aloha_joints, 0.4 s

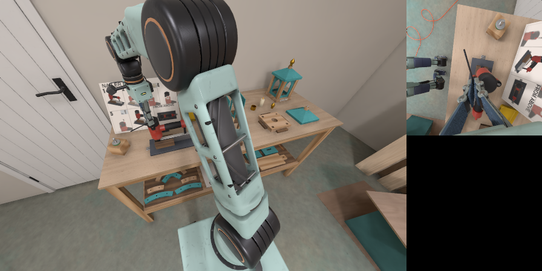R joints -23 24 0 82 0 74 88, 512 202 224, 0 0 -100, 91 42 0, 3. Torso joints 279. Base. Camera -4 111 616, 66 -20 -72, -30 -96 0
[-0.396, 0.417, 0.003, 1.438, -0.002, 1.285, 1.536, 0.02, 0.279, 0.000, 0.000, 0.000]

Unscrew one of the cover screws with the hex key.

[-0.273, 0.418, 0.164, 1.445, -0.065, 1.288, 0.644, 0.00, 0.279, 0.000, 0.000, 0.000]
